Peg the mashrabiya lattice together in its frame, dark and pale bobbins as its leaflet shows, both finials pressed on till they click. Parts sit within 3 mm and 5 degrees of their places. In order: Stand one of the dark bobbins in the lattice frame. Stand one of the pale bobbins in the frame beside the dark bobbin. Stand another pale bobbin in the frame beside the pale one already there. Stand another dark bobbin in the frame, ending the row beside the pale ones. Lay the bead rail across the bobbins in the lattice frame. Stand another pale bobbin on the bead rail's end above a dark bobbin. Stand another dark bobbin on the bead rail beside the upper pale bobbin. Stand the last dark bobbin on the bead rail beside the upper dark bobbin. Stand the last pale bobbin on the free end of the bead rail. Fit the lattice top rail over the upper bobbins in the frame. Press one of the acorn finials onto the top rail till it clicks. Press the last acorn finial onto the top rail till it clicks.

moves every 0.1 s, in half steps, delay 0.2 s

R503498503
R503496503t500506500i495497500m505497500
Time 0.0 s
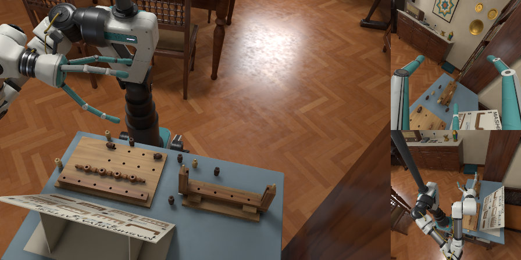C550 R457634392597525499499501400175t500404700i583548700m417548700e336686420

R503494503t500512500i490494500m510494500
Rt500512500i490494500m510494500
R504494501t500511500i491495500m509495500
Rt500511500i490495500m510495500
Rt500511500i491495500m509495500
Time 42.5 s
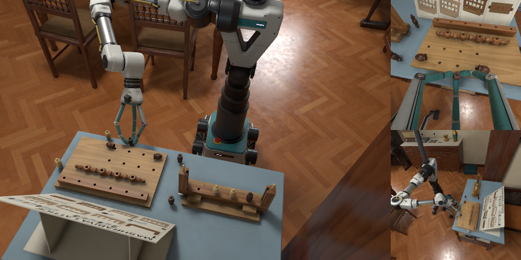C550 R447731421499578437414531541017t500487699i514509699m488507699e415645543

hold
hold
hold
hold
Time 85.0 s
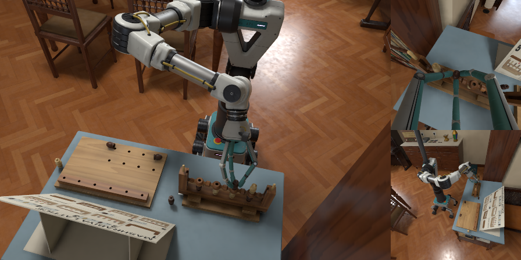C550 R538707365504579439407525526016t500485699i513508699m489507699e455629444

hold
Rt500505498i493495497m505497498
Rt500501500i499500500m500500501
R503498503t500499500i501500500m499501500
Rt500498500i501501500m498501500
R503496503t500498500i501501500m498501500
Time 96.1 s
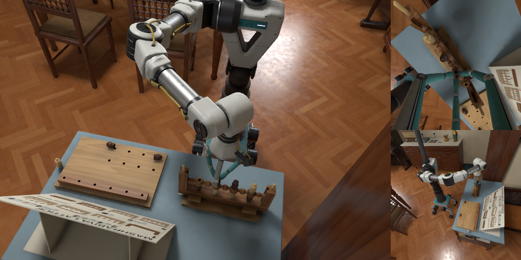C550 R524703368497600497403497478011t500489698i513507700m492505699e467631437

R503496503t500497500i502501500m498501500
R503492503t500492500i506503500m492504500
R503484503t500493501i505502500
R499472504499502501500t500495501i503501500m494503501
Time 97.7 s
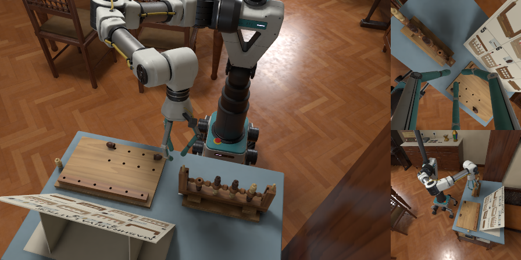C550 R488688380497598478400497500032t500478699i520511700m481511700e437625463

R368516549483520495500
R368520549483520495500
R370524547483520495500
R368526546483520495500
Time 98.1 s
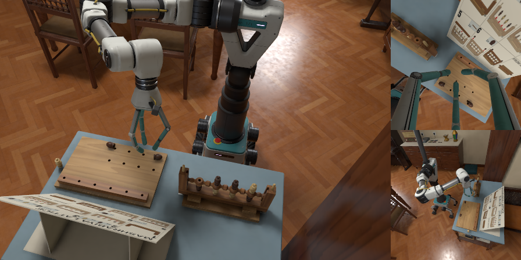C550 R463691388497594467401501513032t500478699i520511700m481511700e420633488

R370528544481520493500
R368530543481520493500
R370532544483520492500
R369534541481518491500
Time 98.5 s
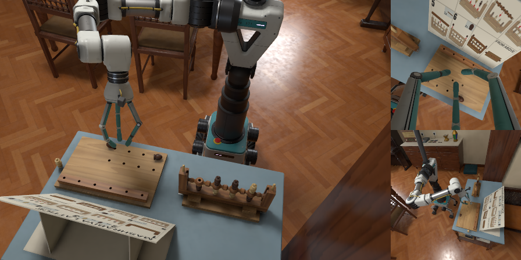C550 R444695393496591459403506523032t500478699i520511700m481511700e415640503

R369538541481518491500
R369542539480518492500
R371546537481520491500
R375552533481520491500
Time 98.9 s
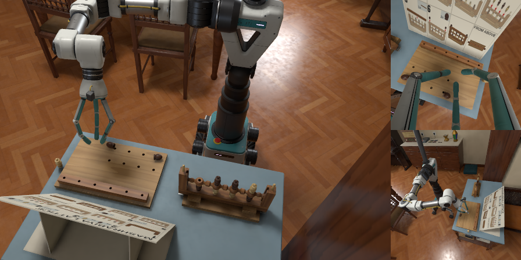C550 R422701399497587451406514532032t500478699i520511700m481511700e412648521

R376558529481518491500
R386564521481518491500
R398570511481516491500
R418566502483514492500
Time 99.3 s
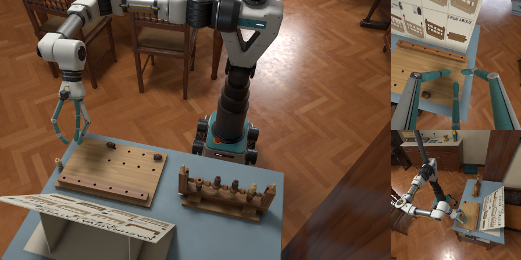C550 R401710404496582442411524539032t500478699i520511700m481511700e413652534

R440558496487510493500
R463542492491508497500
R484524493
R497510494497502500500
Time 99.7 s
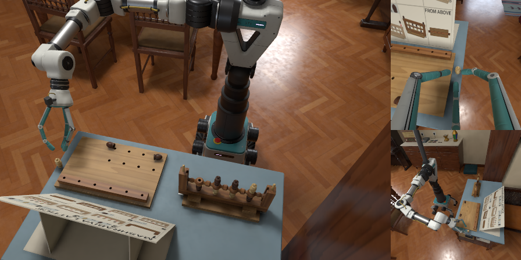C550 R388721403496577436416532543032t500478699i520511700m481511700e413653536

hold
hold
hold
hold
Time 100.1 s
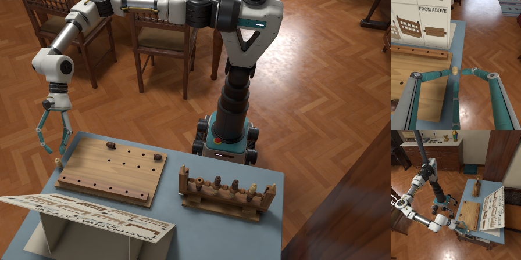C550 R386723402495576435416533544032t500478699i520511700m481511700e413654535

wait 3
R503496503
R504498501
R504504496
R504512490
R505522483
R505530477
R505530474
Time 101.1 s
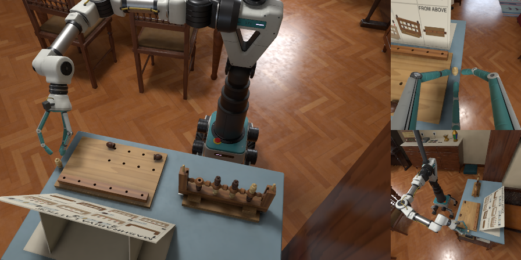C550 R386724401496576435416533544032t500478699i520511700m481511700e413654534

R504524476
R502516483
R504510490
hold
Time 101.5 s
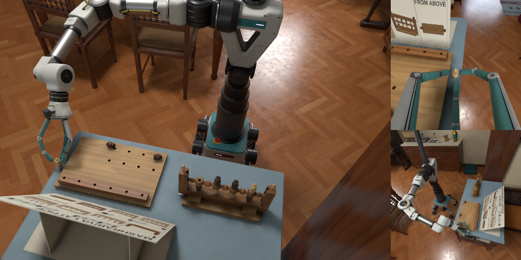C550 R386730397496576435416533544032t500478699i520511700m481511700e412654530

R504498498
hold
Rt500502500i497499500m502498500
Rt500505500i496497500m504497500
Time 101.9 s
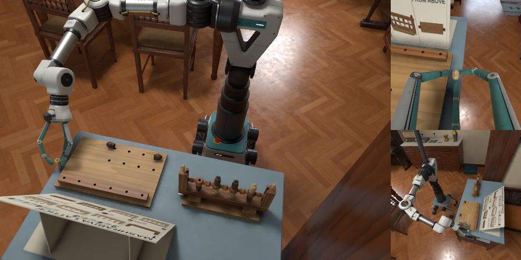C550 R386731396495576435416533544032t500478699i520511700m481511700e412654528

Ri496497500m504497500
Rt500505500i496497500m505498500
Rt500505500i495498500m505498500
Ri495498500m505498500
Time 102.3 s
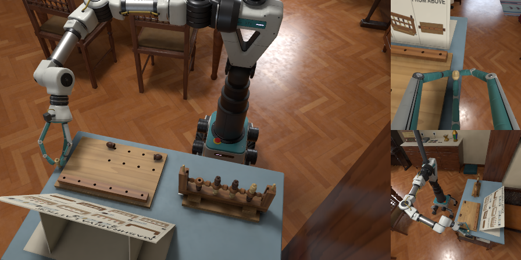C550 R386731396495576435416533544021t500483699i515508700m485508700e412654528

Rt500501499i497499499m502498499
Rt500505498i492495497m507495497
Rt500508497i489493495m510494495
Ri490494496m510495496
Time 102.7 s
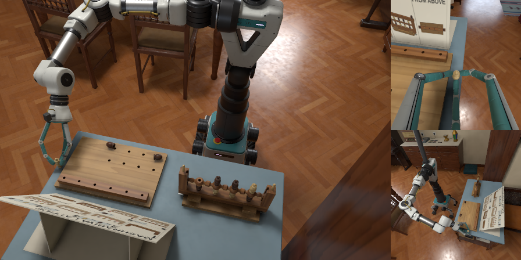C550 R386731396495576435416533544019t500484699i514508700m487508700e412654528

hold
hold
Ri491494496
hold
hold
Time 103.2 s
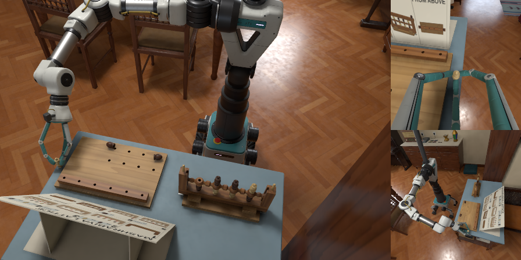C550 R386731396495576435416533544017t500485699i513508699m488507699e412654528

R504494501
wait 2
R504492501t500507498i491493497m508495497
R506488503
R507474507
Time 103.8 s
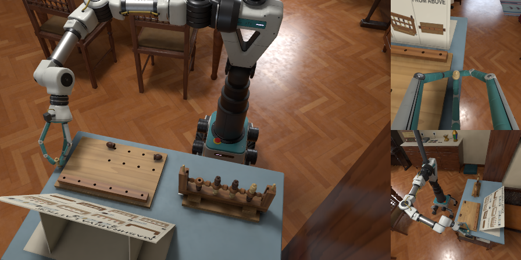C550 R386731396495576435416533544017t500485699i514508699m488507699e412654528

R510460512
R522440524501498501500
R536426534501494501500
R561418544503490500500
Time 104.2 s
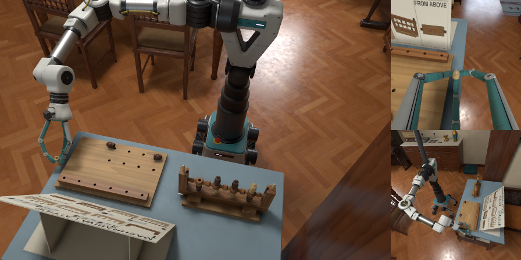C550 R387728396495576435416533544017t500485699i514508699m488507699e412654529

R580416549503488500500
R600420543503488500500
R613426533503488503500t500508498i490492496m509494497
R624432521503486503500t500509497i488491495m511493496
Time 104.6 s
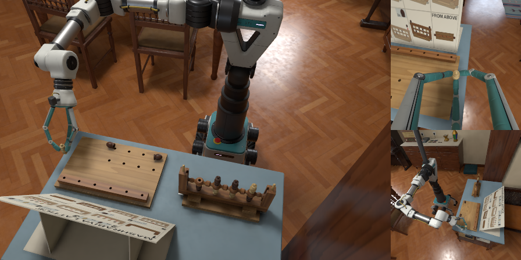C550 R395716403498576435414532541017t500485699i514508699m488507699e413653537

R629438512503486500500t500507498i491493496m508495497
R633444505503486500500
R634450498503486500500
R637454492501486501500
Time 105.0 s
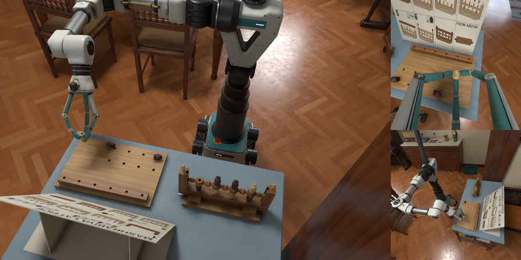C550 R414705407501577436411530535017t500485699i514507699m488507699e414652542

R637458489501486501500
R638460485501486501500
R638464480501486501500
R639468475501486501500
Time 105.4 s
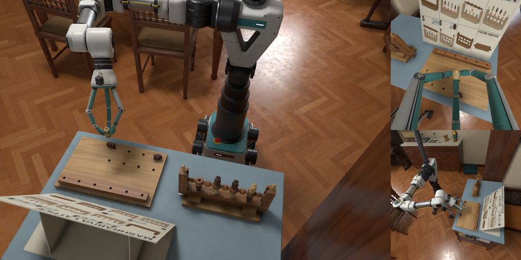C550 R436698406505578437409529528017t500485699i514507699m488507699e413651538

R638472471501486499500e495480412
R638474468500488500500e498474404
R636478464500488500500e506470395
R636482458500486500500
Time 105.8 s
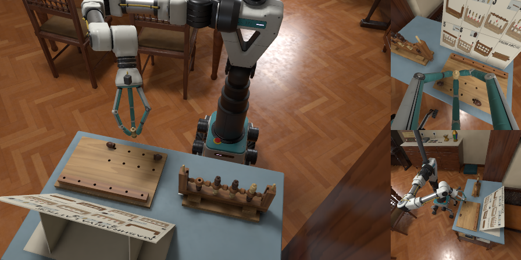C550 R459693402510578438407529521017t500485699i514507699m488507699e412649525

R635486454500486500500
R632494449500486500500
R627502442499486501500
R620514432499486501500e542482377
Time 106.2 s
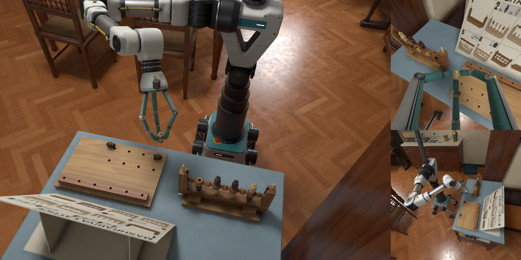C550 R481690395514578440405529515017t500485699i514507699m488507699e414644506

R608524424499488501500e547486384
R590534420499488501500
R569544422497490500500
R545546435499490499500
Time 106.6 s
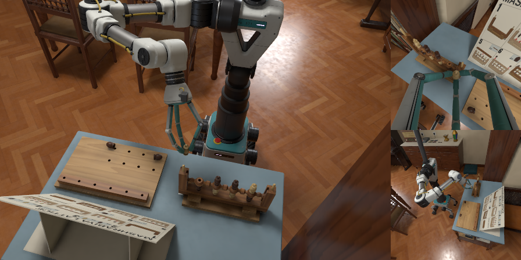C550 R500692384518579441404528508017t500485699i514507699m488507699e420640484

R526540450t500509497i488492496m509493497
R512526473t500508498i490493497m506495498
R505514489
hold
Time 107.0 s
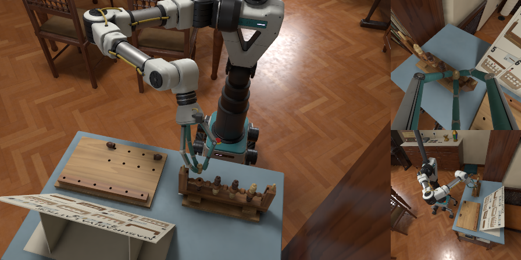C550 R509699373521578442404528502017t500485699i514507699m488507699e426642472

R504500501499500501500m507495497
hold
hold
hold
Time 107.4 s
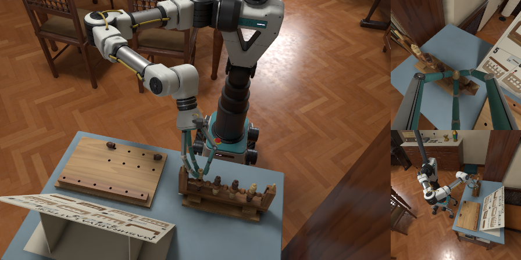C550 R510701371522578442404528502017t500485699i514507700m488507699e427643471

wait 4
R501498501
hold
hold
R501502501
R501506501
R501510501
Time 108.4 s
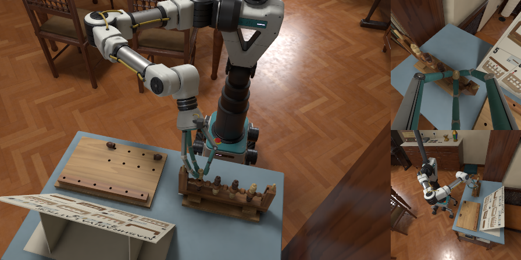C550 R510702371521578441404528502017t500485699i514507700m488507699e427643471

R500514503501500499500
R500518503
R500520503
R501518501
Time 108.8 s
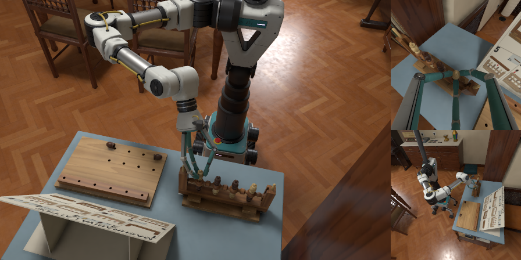C550 R510704371522578442404528502017t500485699i514507700m488507699e427644471

R501512501
Ri490493496m506496498
R503502503
hold
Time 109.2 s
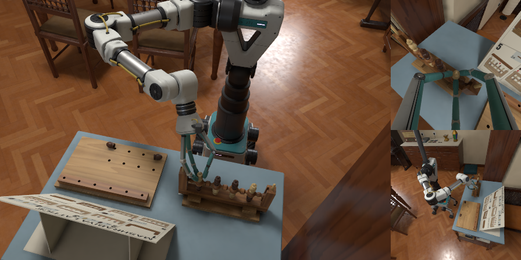C550 R510707371522578442404528502017t500485699i514507700m488507699e427646471

hold
Rt500506498i492495497m504497499
R501498501t500502499i497498499m501499499
Rt500499500i501500500m499500500
Rt500499500i501501500m499501500
Rt500498500i501501500m498501500
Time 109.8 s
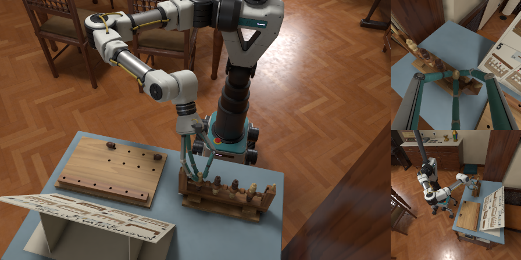C550 R510707371522578442404528502018t500484699i514507700m488507699e427646471

R502494504t500498500i502501500m497502500
R502490507t500496500i503502500m496502500
R499484510t500497500m496502500
R498472514501502499500m497502500
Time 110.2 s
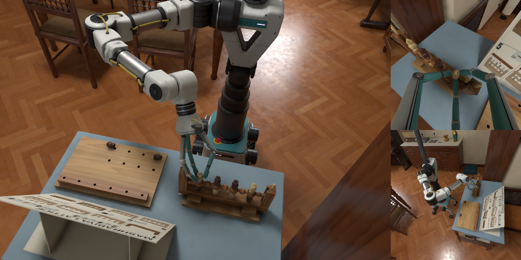C550 R509707371522578442404528502022t500482699i516508700m486508699e427646471

R490458516503506497500t500498500i502502500m497502500
R483440515508512494500t500493500i506504499m493504500
R475426509514520491500t500490500i508505499m491505500e495472511
R463418501521528487500i507504500e499466507
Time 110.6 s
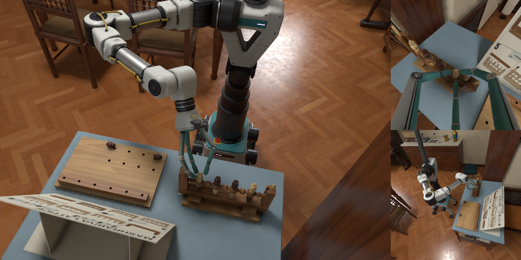C550 R508703373522579442404529503030t500478699i519510700m481510699e426645473

R452416493524532484500e502466504
R439422489524536484500
R429432488525538485500
R419444486525538485500
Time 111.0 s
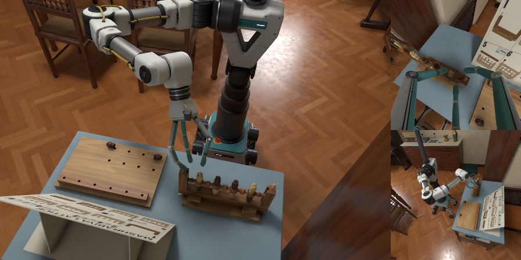C550 R501690373519583448409535522050t500468699i527515699m473515699e426638474

R413456484525538485500
R408468484524540487500
R403478485524540489500
R402490487524540489500
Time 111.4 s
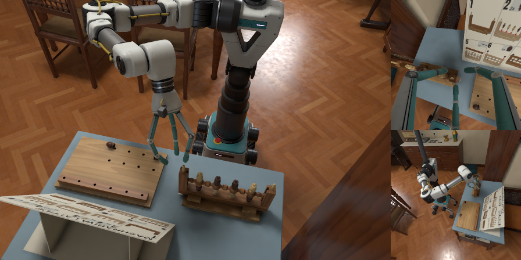C550 R489682371517588455418538543050t500468699i527515700m473515699e426636474

R401500488522542491500
R401510488522542491500e505494491
R402516490522542494500
R405524490521542495500
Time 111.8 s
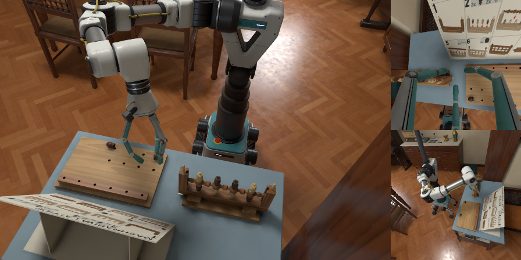C550 R473680369514592464433535565050t500468699i527515700m473515699e426635474

R408532492521544495500
R411542495521544495500
R414548498520544497500
R419556501520544500500
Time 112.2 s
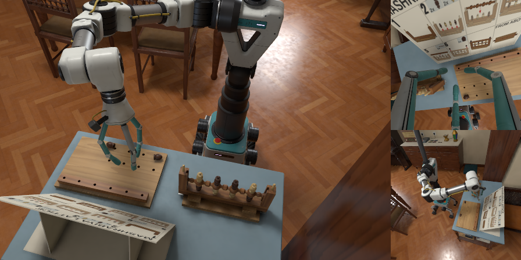C550 R454686368510596474455527585050t500468699i527515700m473515699e428635471

R425562503520544500500
R434570506518544501500
R442578509518544501500
R454582511518544504500
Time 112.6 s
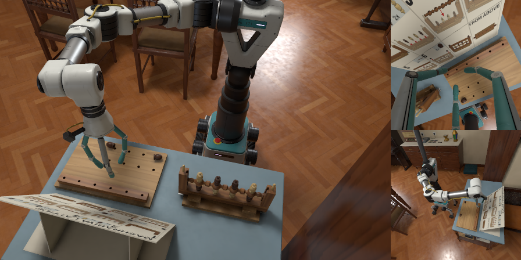C550 R442694368507598483475519595050t500468699i527515700m473515699e429637469

R462588517518544504500
R475586518516542504500
R483582517514538505500
R490568516510530504500
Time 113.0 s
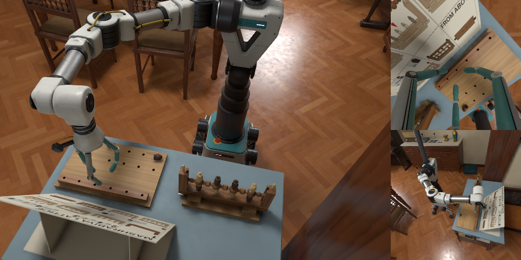C550 R433708370503600492500508600050t500468699i527515700m473515699e431641465

R496552513509522503500
R500532508
R503516506
R503506503
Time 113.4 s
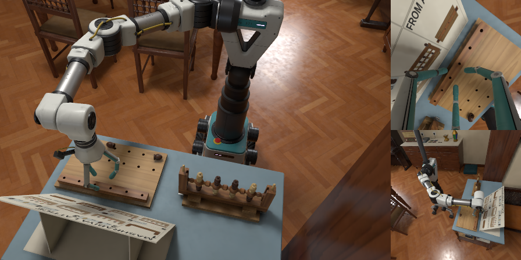C550 R430720373500600499518501598050t500468699i527515700m473515699e432646464

hold
hold
hold
hold
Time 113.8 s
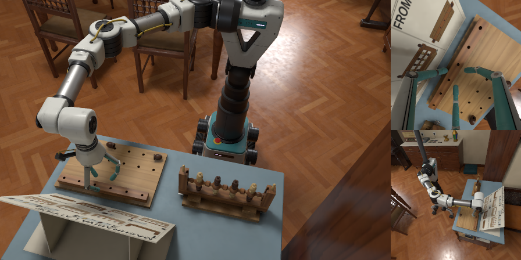C550 R430723373500600500520500598050t500468699i527515700m473515699e432647463

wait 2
R504508504
R504520504
R504534504500500503500
R503540503
R504534501
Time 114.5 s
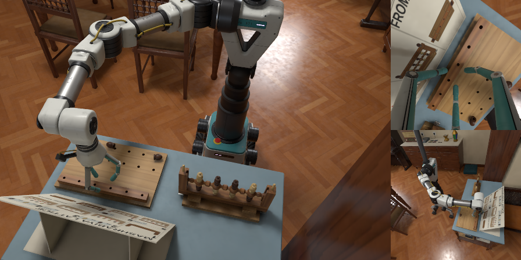C550 R430724373500600500520500598050t500468699i527515700m473515699e432647463

R503524503
R503512503
hold
hold
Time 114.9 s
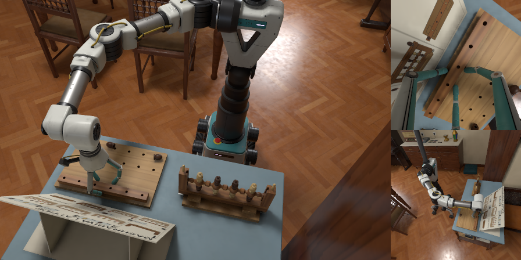C550 R430730373499600500520500598050t500468699i527515700m473515699e432650463

Rt500502500i497499500m502499500
Rt500505500i495498500m504498500
hold
Rt500505500i496497500m504498500
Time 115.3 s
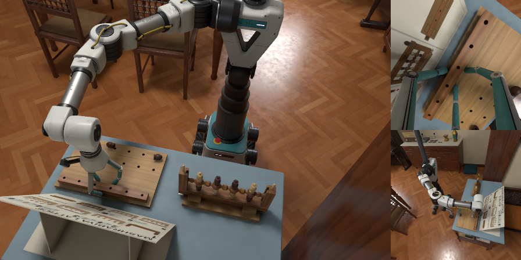C550 R430731373499600500520500598048t500470699i526515699m473515699e432650463

Rt500499500i496497500m504498500
Ri496497500m504498500
Ri496497500m504498500
Ri500499500m504498500
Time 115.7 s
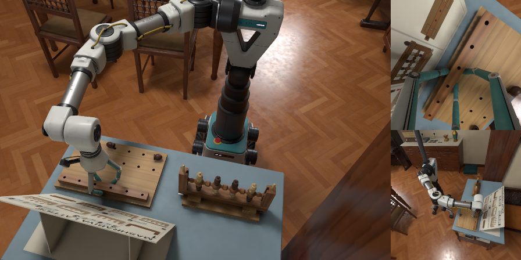C550 R430731374499600500520500598038t500472699i521512700m478513699e432650463

Ri501500500m504498500
Rm504497500
Rm504497500
Rm504497500
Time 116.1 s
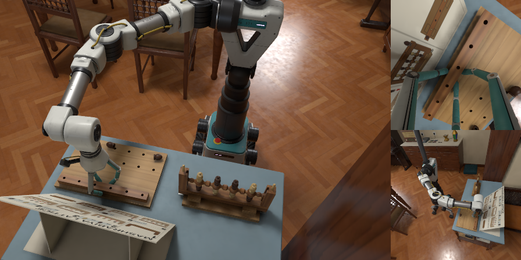C550 R430731374499600500520500598035t500471699i520511700m483511699e432650463

Rm504497500
Rt500501500i498499500m501498500
Rt500510498i488494496m510493496
Rt500518495i478488492m520487491
Rt500523493i475485489m526483487
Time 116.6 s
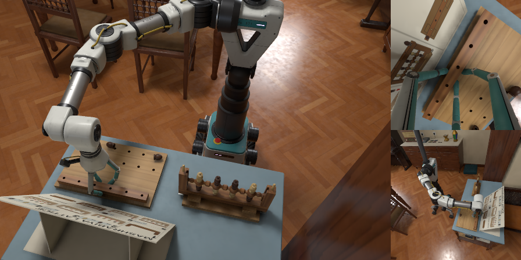C550 R430731374499600500520500598033t500470700i520511700m486509700e432650463

Rt500524492i485486493m518483490
Rt500526492i490485495m513482492
Rt500524493m512481493
Ri491483494m511479492
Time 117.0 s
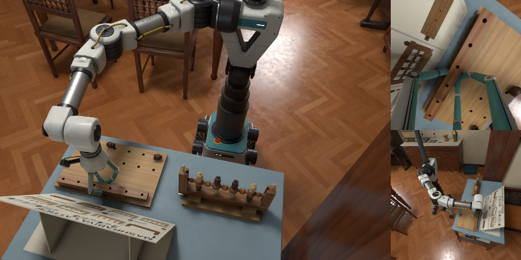C550 R430731373499600500520500598018t500473699i506508696m497508696e432650463

hold
Ri492483494m510478492
R503494503
R503492503i493483494m508478492
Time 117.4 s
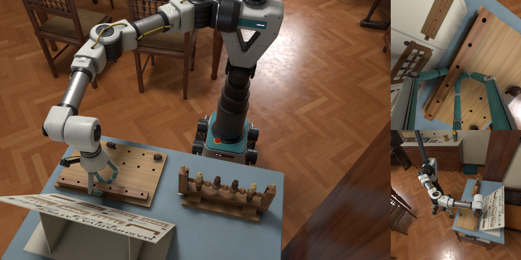C550 R430731374499600500520500598018t500473699i506507696m497508697e432650463

R504482501
R504468501i494483495m507478493
R513446501
R524424501t500526492i495483496m505478493e506466494
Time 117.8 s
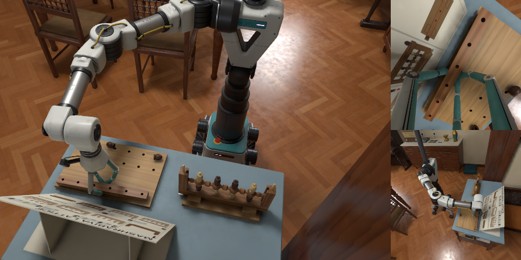C550 R430730374499600500520500598017t500472699i507506696m497507697e432649463

R541408500
R561398500i497483496m504478494
R581398499
R595402496
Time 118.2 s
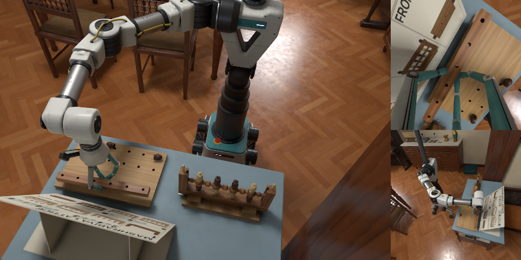C550 R433721373499600500520500598017t500471699i507505697m496506697e432645463

R606410496
R613418497
R617424498
R622428497
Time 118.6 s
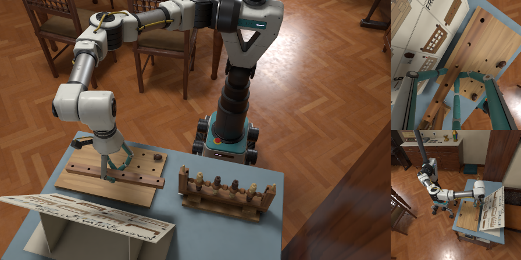C550 R447705372499600500520500598017t500470699i507505697m496505697e434638461

R624434497
R626436495
R627442497e551468461
R630444497500500497500e556466459
